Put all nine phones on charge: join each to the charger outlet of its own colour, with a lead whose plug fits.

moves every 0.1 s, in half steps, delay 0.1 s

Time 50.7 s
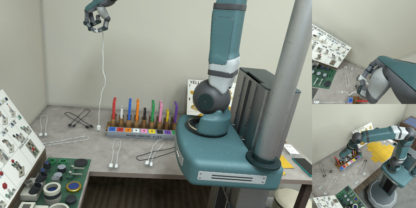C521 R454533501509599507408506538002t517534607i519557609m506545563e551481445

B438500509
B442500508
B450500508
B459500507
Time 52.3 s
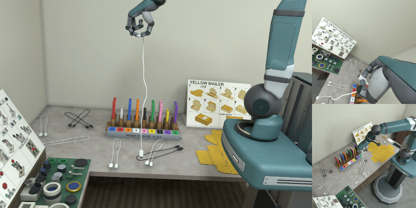C521 R490533497509599507406506534002t517534607i519557609m506545563e592481446

hold
R495518541500508500500
R493536581500516500500
R491544598500518500500
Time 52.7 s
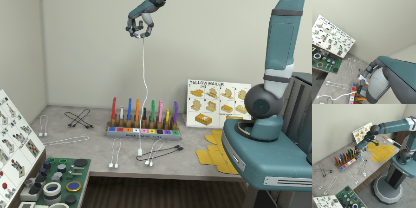C521 R490535503509599507408506538002t517534607i519557609m506545563e591481447

R496544599500518500500
R504540599500518500500
R510540599502518499500
R513542600502518501500
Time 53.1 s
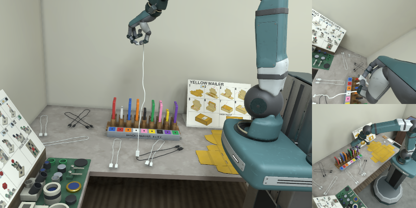C521 R489545523510599505414507550002t517534607i519557609m506545563e581482454

R515544600502518501500
R514552590502514499500
R507566575502510499500
R495582545
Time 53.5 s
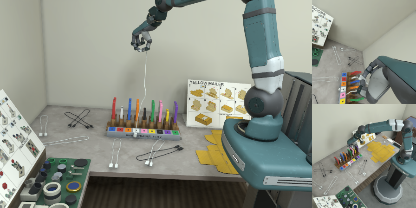C521 R491556543511599504420506560002t517534607i519557609m506545563e573485464

R482592518
R471596500501496502500
R462596492500494500500
R454592493500492500500
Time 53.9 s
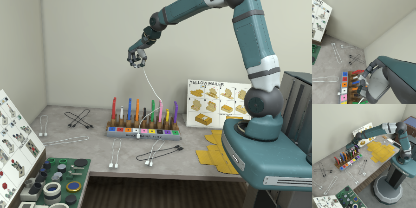C521 R486576546511599504420506559002t517534607i519557609m506545563e566489472

R448590492501492502500
R443586490501492502500
R438584487501490502500
R438582487500490500500
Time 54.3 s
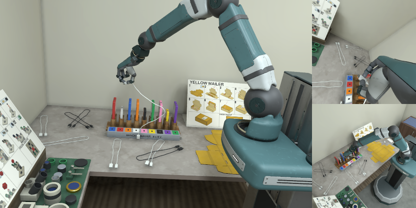C521 R475596545511599505416506554002t517534607i519557609m506545563e555497479

R440582486500490500500
R439582485501492502500
R439582483501492502500
R438582481501492502500
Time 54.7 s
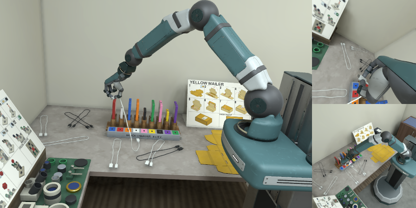C521 R461614542510599505413507549002t517534607i519557609m506545563e543509484

R439582478501490502500
R439580478501492502500
R439580478501492502500
R442584480501494504500
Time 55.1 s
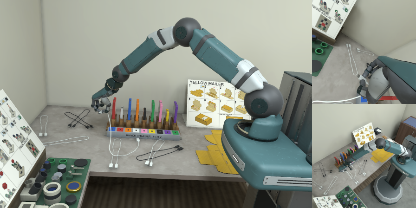C521 R448632538510599506410506543002t517534607i519557609m506545563e531523487

R444586479500498506500
R449586484498502509500
R452590487497506511500
R455592488496510516500
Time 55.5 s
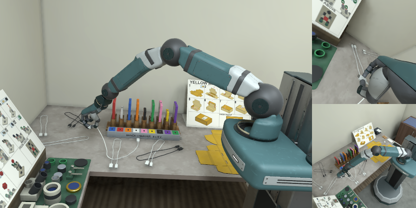C521 R436651534506600505409503542002t517534607i519557609m506545563e522542487

R457590490496510516500
R467580493498508513500
R477570494498506509500
R489554497
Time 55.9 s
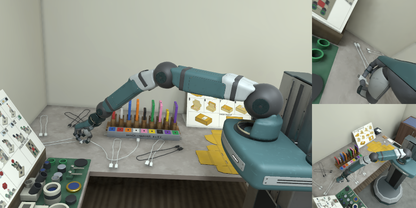C521 R428670532497600502412496548002t517534607i519557609m506545563e518563487

R498540499
R500520500501500502500
hold
hold
